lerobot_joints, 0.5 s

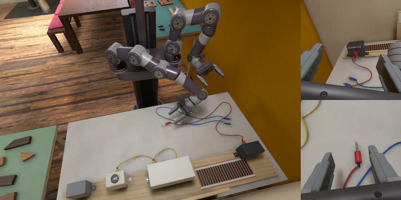R joints -54 80 19 20 141 -99 137, 435 92 80, 20 -78 -60, -97 -25 1, 60. L joints 60 6 57 133 -48 -97 144, 343 355 259, 97 22 -7, 18 -90 -40, 94. Torso joints 725. Base. Camera 883 -107 897, -60 8 -79, 20 98 -5
{"right_j1.pos": -53.9, "right_j2.pos": 79.7, "right_j3.pos": 19.4, "right_j4.pos": 20.3, "right_j5.pos": 141.4, "right_j6.pos": -98.7, "right_j7.pos": 136.9, "right_grip.pos": 63, "left_j1.pos": 60.3, "left_j2.pos": 6.1, "left_j3.pos": 57.4, "left_j4.pos": 132.8, "left_j5.pos": -47.7, "left_j6.pos": -97.0, "left_j7.pos": 144.0, "left_grip.pos": 100, "t1.pos": 725.3, "forward.pos": 0.0, "left.pos": 0.0, "turn_left.pos": 0.0}

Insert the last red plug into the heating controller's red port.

{"right_j1.pos": -54.5, "right_j2.pos": 86.5, "right_j3.pos": 12.9, "right_j4.pos": 17.3, "right_j5.pos": 143.0, "right_j6.pos": -102.8, "right_j7.pos": 137.5, "right_grip.pos": 63, "left_j1.pos": 60.3, "left_j2.pos": 6.1, "left_j3.pos": 57.5, "left_j4.pos": 132.7, "left_j5.pos": -47.7, "left_j6.pos": -97.0, "left_j7.pos": 144.0, "left_grip.pos": 100, "t1.pos": 725.3, "forward.pos": 0.1, "left.pos": -0.1, "turn_left.pos": 0.0}
